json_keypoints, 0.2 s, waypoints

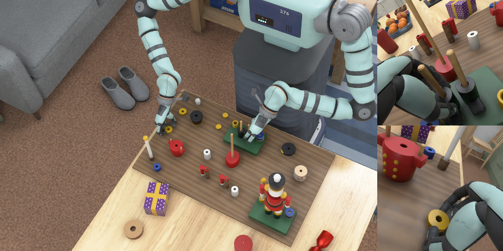R 461 -268 7, 9 33 -94, 96 -26 0, 14, tips 14 20 90, 14 57 92, 5 38 53. L 367 26 66, 4 -33 -94, -99 -11 0, 19, tips 13 -22 105, 20 -52 105, 5 -54 105. Base. Camera 1243 452 1755, -41 -32 -85, -50 86 -9
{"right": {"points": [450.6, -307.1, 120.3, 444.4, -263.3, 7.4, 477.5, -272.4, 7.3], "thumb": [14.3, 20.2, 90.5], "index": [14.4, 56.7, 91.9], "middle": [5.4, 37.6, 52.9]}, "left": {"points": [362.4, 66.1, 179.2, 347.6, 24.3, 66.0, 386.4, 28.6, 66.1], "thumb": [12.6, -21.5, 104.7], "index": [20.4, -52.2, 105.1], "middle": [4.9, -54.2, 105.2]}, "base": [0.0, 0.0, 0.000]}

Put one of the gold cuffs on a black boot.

{"right": {"points": [450.8, -306.8, 121.7, 451.4, -264.8, 8.9, 470.7, -270.0, 8.8], "thumb": [14.3, 23.2, 89.5], "index": [15.5, 49.4, 89.2], "middle": [5.4, 37.8, 52.5]}, "left": {"points": [362.6, 66.1, 179.2, 346.7, 24.2, 66.0, 387.7, 28.8, 66.1], "thumb": [12.5, -21.2, 104.5], "index": [20.3, -54.2, 105.1], "middle": [4.9, -56.2, 105.2]}, "base": [0.1, 0.2, 0.000]}
